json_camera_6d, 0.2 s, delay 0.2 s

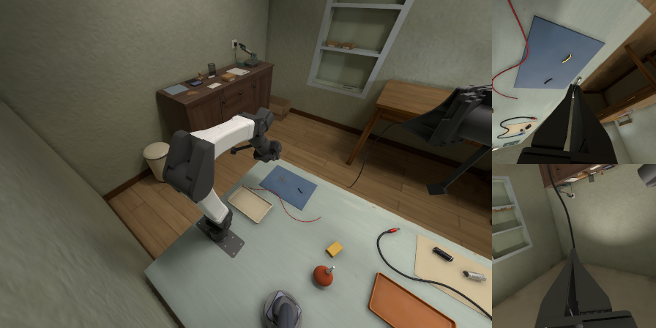R 361 -85 387, -25 -54 81, -97 17 -18, 0. L 82 -15 735, 51 47 72, 28 -88 37, 6. Camera 648, 0 -71 -71
{"right": {"position": [0.361, -0.085, 0.387], "rotation": [0.044, 0.825, 0.564, -0.968, 0.175, -0.180], "gripper": 0.000}, "left": {"position": [0.082, -0.015, 0.735], "rotation": [-0.810, -0.013, 0.586, 0.283, -0.885, 0.370], "gripper": 0.006}}

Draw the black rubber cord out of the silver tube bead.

{"right": {"position": [0.361, -0.085, 0.387], "rotation": [0.044, 0.824, 0.565, -0.968, 0.176, -0.180], "gripper": 0.000}, "left": {"position": [0.083, -0.015, 0.735], "rotation": [-0.810, -0.014, 0.587, 0.283, -0.885, 0.370], "gripper": 0.000}}
